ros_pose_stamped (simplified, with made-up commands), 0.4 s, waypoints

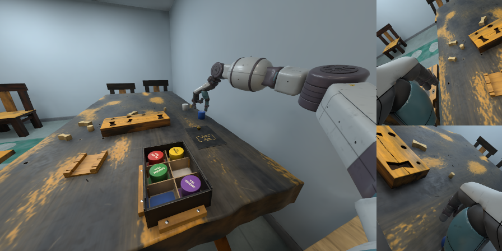R 872 -574 1095, -1 1 -100, 97 23 -1, 45, tips 21 13 153, 22 102 155, 9 55 92. L 649 250 1286, 0 0 -100, -100 0 0, 119, tips 21 14 152, 30 -130 154, 6 -130 154. Base. Head -34 24. Camera 239 -52 1324, 76 -51 -41, -56 -83 0
right_pose: {position: {x: 0.8717, y: -0.5737, z: 1.0946}, orientation: {x: -0.620, y: -0.785, z: 0.000, w: 0.008}}
right_gripper: {position: 0.0450}
right_thumb: {thumb_x: 0.0214, thumb_y: 0.0131, thumb_z: 0.1531}
right_index: {index_x: 0.0216, index_y: 0.1024, index_z: 0.1548}
right_middle: {middle_x: 0.0088, middle_y: 0.0545, middle_z: 0.0925}
left_pose: {position: {x: 0.6491, y: 0.2502, z: 1.2863}, orientation: {x: -0.707, y: 0.707, z: 0.000, w: 0.001}}
left_gripper: {position: 0.1190}
left_thumb: {thumb_x: 0.0215, thumb_y: 0.0136, thumb_z: 0.1519}
left_index: {index_x: 0.0299, index_y: -0.1296, index_z: 0.1536}
left_middle: {middle_x: 0.0058, middle_y: -0.1302, middle_z: 0.1545}
base: {forward: 0.0000, left: 0.0000, turn_left: 0.000}
head: {pan: -0.593, tilt: 0.418}

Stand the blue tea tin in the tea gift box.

right_pose: {position: {x: 0.9395, y: -0.6555, z: 1.0796}, orientation: {x: -0.630, y: -0.777, z: 0.002, w: 0.002}}
right_gripper: {position: 0.0453}
right_thumb: {thumb_x: 0.0213, thumb_y: 0.0133, thumb_z: 0.1531}
right_index: {index_x: 0.0216, index_y: 0.1020, index_z: 0.1548}
right_middle: {middle_x: 0.0088, middle_y: 0.0542, middle_z: 0.0921}
left_pose: {position: {x: 0.6494, y: 0.2505, z: 1.2860}, orientation: {x: -0.707, y: 0.707, z: 0.000, w: 0.000}}
base: {forward: 0.0001, left: 0.0000, turn_left: 0.000}
